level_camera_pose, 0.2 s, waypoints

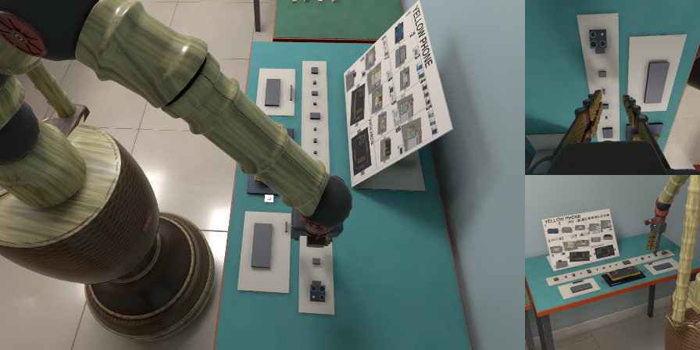R 81 760 280, 1 99 17, -100 0 7, 43. Base. Camera 835, -3 86 50, 100 3 0
R520690320501599517400500507043 B500500500

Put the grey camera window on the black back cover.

R522690305501598520400500507043
